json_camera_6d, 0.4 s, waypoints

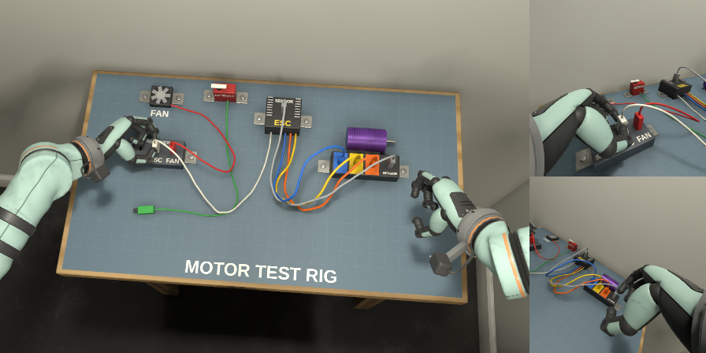R 219 47 846, -39 24 89, -1 -97 25, 16, tips 14 19 91, 14 59 92, 5 36 62. L -190 -54 1011, 72 27 64, -12 95 -28, 4, tips 17 -27 91, 16 -48 92, 5 -38 53. Base. Camera 979, -1 -31 -95
{"right": {"position": [0.219, 0.047, 0.846], "rotation": [-0.920, -0.090, -0.380, -0.011, -0.967, 0.254], "gripper": 0.016, "thumb": [0.014, 0.019, 0.091], "index": [0.014, 0.059, 0.092], "middle": [0.005, 0.036, 0.062]}, "left": {"position": [-0.190, -0.054, 1.011], "rotation": [0.681, -0.125, -0.722, -0.116, 0.954, -0.276], "gripper": 0.004, "thumb": [0.017, -0.027, 0.091], "index": [0.016, -0.048, 0.092], "middle": [0.005, -0.038, 0.053]}, "base": [0.000, 0.000, 0.000]}

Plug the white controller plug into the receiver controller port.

{"right": {"position": [0.219, 0.047, 0.846], "rotation": [-0.920, -0.090, -0.381, -0.011, -0.967, 0.254], "gripper": 0.017, "thumb": [0.015, 0.019, 0.091], "index": [0.013, 0.059, 0.092], "middle": [0.005, 0.036, 0.062]}, "left": {"position": [-0.189, -0.051, 1.018], "rotation": [0.679, -0.105, -0.727, -0.129, 0.957, -0.260], "gripper": 0.000, "thumb": [0.019, -0.053, 0.073], "index": [0.022, -0.023, 0.070], "middle": [0.005, -0.038, 0.053]}, "base": [0.000, 0.000, 0.000]}
